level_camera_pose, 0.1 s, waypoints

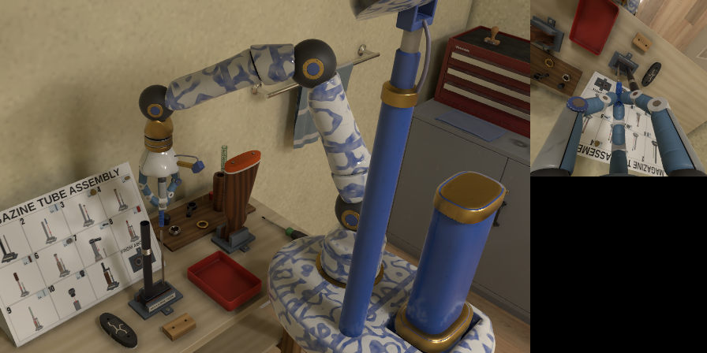R -185 797 1095, 0 100 0, -70 0 -72, 6, tips 0 -11 145, 10 5 145, -9 5 145. Base. Camera 1095, 4 54 84, 100 -7 0
R454699524500600500430500428006t500500500i500500500m500500500 B500500500

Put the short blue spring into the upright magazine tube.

R454702524501600501430501428000t500514492i482490488m518489488
